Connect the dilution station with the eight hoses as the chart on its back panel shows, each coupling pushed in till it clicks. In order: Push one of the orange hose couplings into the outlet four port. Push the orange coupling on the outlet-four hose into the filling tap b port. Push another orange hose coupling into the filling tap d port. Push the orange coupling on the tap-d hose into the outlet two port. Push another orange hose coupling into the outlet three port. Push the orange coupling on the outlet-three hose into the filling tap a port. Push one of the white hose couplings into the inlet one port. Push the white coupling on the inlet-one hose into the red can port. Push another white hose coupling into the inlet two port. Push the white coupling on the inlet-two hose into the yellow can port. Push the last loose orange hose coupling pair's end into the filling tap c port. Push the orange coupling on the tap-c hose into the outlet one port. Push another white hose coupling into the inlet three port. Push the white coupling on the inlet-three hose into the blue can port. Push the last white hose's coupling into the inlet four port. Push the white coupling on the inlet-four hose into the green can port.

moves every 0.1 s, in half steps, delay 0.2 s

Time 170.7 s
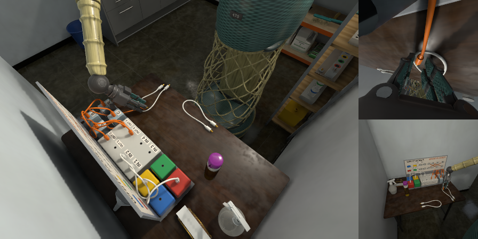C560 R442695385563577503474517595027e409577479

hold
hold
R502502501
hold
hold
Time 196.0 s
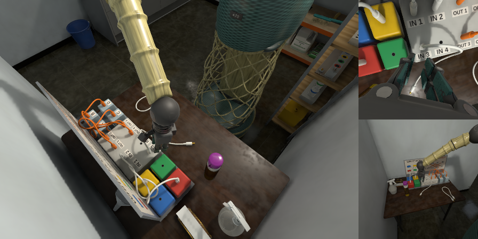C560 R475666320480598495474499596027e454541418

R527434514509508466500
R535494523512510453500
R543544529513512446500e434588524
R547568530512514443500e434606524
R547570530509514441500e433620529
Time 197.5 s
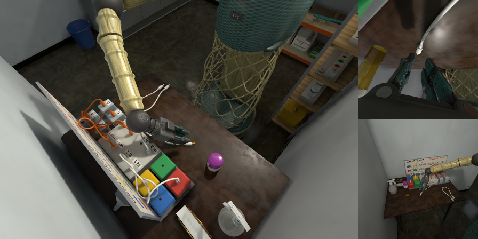C560 R498685334571571504495499600027e426596438

hold
hold
hold
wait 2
R517520495500498500500
R531540494498496499500
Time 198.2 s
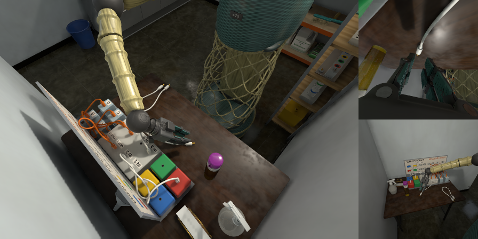C560 R498685334570571504495499600027e426596438

R529546495
R517536498
R506526502
R500516500
hold
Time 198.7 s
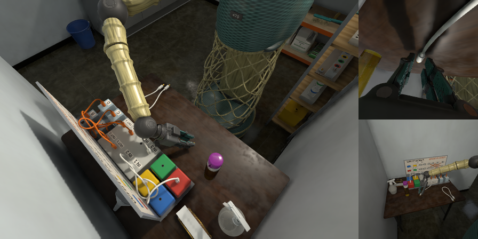C560 R503695333571570505493500600027e429603434

R500504500
R500504500500500500490
R500504500500500500490
R500504500500500500490
R502504501502500501491
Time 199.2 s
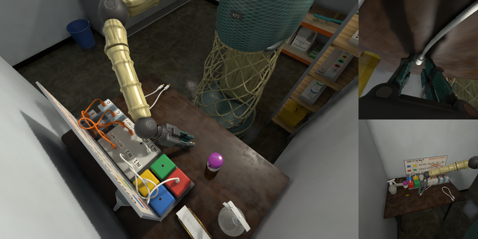C560 R503695333571570505493500600017e429603434

R502504501502500501492
R502504501500500500492
R502504501500500500493
R502504501500500500493
hold
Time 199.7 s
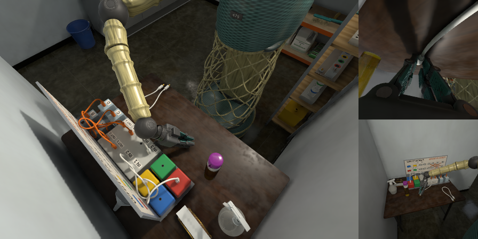C560 R503695333571570505493500600015e430603434

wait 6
R502480501501496506500e502474491
R500454500500492510500e503446487
R494432495497478523500e515410471
R490428490493466538500e533390452
R483436479489460545500
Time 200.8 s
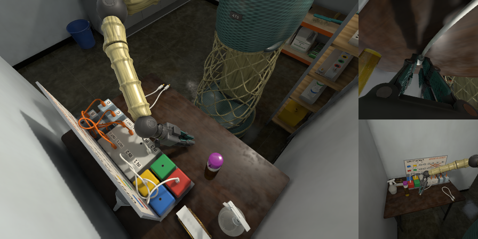C560 R502689333567574507489500599015e430593432

R478444473487458546500
R473448470484456546500
R474452472481456543500
R477454471476458542500
R478456470473458540500
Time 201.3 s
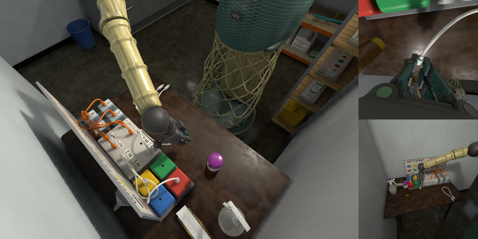C560 R497673327528595514453501588015e442567421

R475458470468456536500
R478462470465456534500
R475470467462458531500e516436512
R473482463462458528500
R470498458460458524500
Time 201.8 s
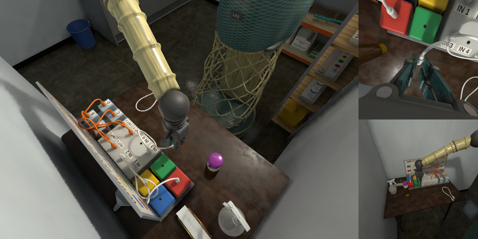C560 R490663319493599490422501562015e448548421

R468510454457458522500
R466518450453458517500
R467520445454458512500e461540520
R468522434457460509500e452570518
R471520418462466506500e461586507
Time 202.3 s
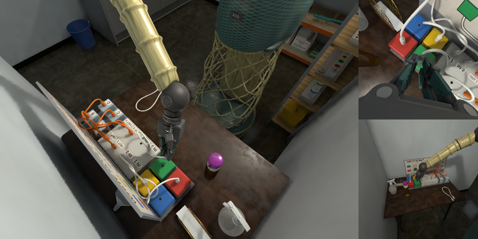C560 R482664306485585449404500528015e445548424

R482516398476478504500e504568470
R491508390e545534441
R500500420
R501498460
hold
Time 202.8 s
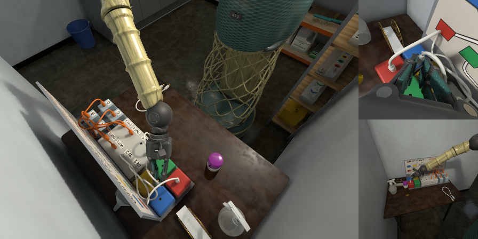C560 R476668281495571430400500507015e448559416

R497498498
hold
hold
hold
hold
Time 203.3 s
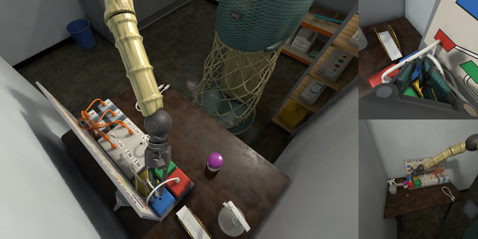C560 R476668279494571430400500508015e449560415

R499502502
hold
R500500500
hold
hold
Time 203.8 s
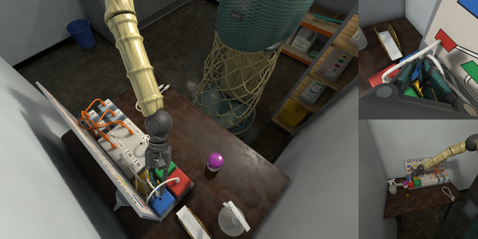C560 R476668279494571430400500508015e449560415

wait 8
R504510498503500500500
R505522497504500498500
R503522493504500498500
R501516493
R500508497
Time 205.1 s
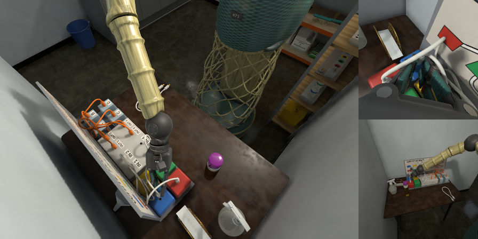C560 R477671278495572431400501508015e452561413

hold
hold
hold
R501504496
R501508493
R500510490
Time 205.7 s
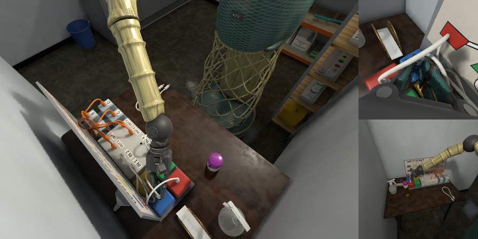C560 R477673277495573431400501508015e452562412

R500510490
R499508494
R500508500
hold
R500506500502500501500
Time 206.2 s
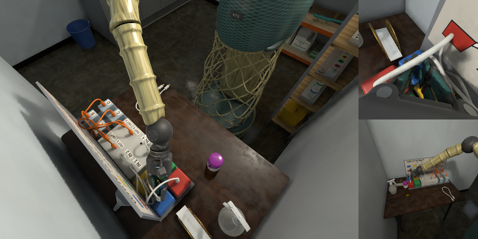C560 R477674276495572431400501508015e453564410

hold
hold
R500502500511500499500e516490490
R499502502520500498500
R499500502523502500500
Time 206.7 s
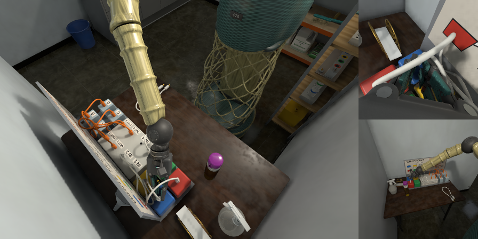C560 R477675276495574433400500508015e455563409

R499500502527502501500
R500500500532500498500
R500500500535500495500
R500500500535500498500
R500498500535500498500
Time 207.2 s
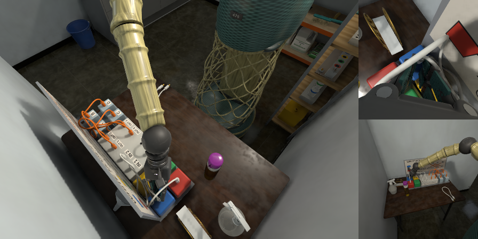C560 R477674276497590456400500508015e458567406

R500498497535500498500
R498496496535500498500
R500496497534500499500
R500504497
R500514500499502502500
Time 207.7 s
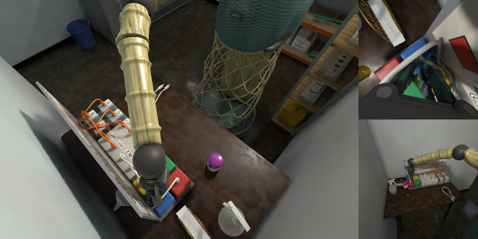C560 R476673275500599487400501508015e468578397

R498524503489500501500
R496528502490500500500
R497528500494500501500
R497528500497500500500
R497528500499500502500
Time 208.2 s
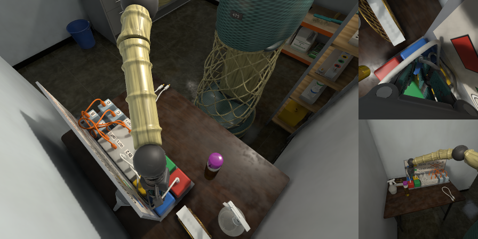C560 R477674276499598480400500508015e465576399

hold
hold
R498516499503502500500
hold
hold
R498512499
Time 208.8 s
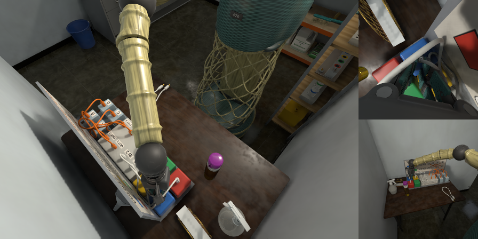C560 R477675276499598478400501508015e464576400

R498506499503500500512
hold
R497502498
hold
hold
